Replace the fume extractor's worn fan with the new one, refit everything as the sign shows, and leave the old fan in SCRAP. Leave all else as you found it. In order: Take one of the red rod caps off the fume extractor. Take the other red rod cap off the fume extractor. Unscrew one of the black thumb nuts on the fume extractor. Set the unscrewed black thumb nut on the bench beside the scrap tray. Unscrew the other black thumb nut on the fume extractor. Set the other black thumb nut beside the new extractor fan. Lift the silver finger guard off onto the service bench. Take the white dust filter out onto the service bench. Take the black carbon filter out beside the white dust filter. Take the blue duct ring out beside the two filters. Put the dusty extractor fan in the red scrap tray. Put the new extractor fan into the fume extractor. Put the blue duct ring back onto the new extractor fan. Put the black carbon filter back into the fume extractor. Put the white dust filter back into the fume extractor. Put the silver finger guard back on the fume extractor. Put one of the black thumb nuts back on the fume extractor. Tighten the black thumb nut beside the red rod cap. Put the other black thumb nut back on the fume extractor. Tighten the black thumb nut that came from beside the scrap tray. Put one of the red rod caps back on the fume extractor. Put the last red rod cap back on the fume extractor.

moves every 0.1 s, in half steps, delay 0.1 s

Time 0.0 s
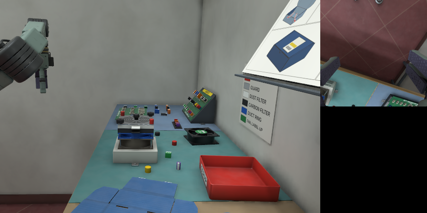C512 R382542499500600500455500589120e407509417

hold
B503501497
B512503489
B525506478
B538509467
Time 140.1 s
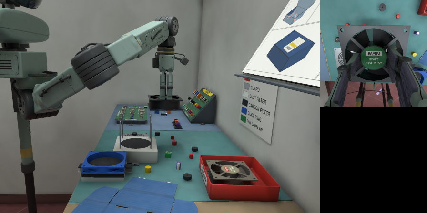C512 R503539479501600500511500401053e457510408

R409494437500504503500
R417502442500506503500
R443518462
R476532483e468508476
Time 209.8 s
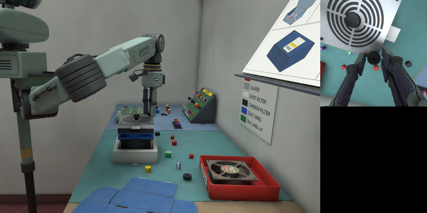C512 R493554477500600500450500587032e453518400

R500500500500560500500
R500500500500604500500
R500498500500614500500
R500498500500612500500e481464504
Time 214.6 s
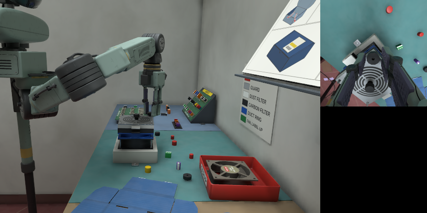C512 R493554477500600500588500452032e453517400

R500500500500386500500e497494500
R500500500500386500500e500500500
R500500500500384500500e497498500
R500500500500386500500e504510499
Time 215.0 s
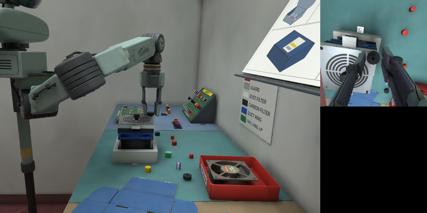C512 R493554477500600500595500532032e453517400

R500500500500384500500e502504499
R500500500500384500500e503504500
R500500500500384500500e500498500
R500500500500384500500e497496500
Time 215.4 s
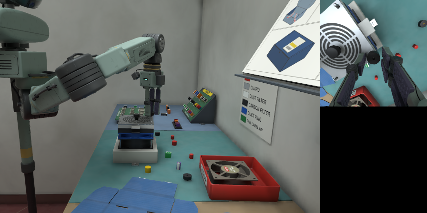C512 R493554477500600500540500592032e453517400

R500500500500384500500e500502500
R500500500500400500468e503504500
R500500500500478500500
R500500500500558500500e478460501
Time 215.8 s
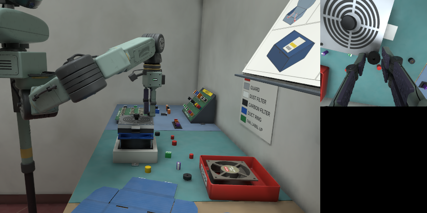C512 R493554477500600500462500593031e453518400

R500500500500600500500
R500500500500610500500
R500500500500612500500e487478502
R500500500500612500500e500498500
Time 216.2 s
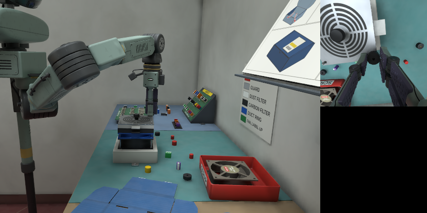C512 R493554477500600500517500598024e449509400

R500500500500612500500e500498500
R500500500500612500500e503502500
R500500500500610500500e498500501
R500500500500608500500e498498501
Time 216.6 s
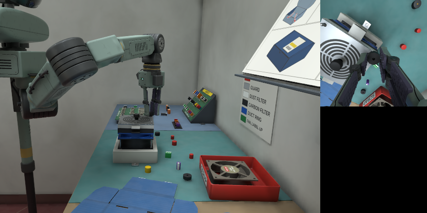C512 R493554477500600500584500555023e448509400

R500500500500610500500e501500502
R500500500500612500500e501498502
R500500500500610500500e503502500
R502500499500608500500e501498502
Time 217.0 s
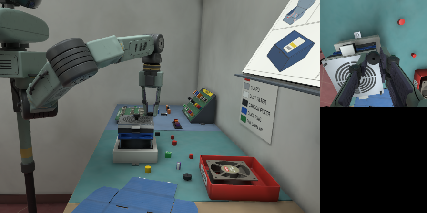C512 R493554477500600500598500478023e448508400

R503498500500608500500e501498502
R503498500500612500500e501500502
R503498500500610500500e503504500
R502498499500612500500e502506499
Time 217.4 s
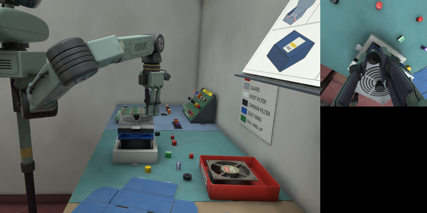C512 R493554477500600500554500416023e448509401

R502498499500610500500e502504499
R502498499502610499500e497496500
R502498499502610499500e502504499
R502498499500614500500e498498501
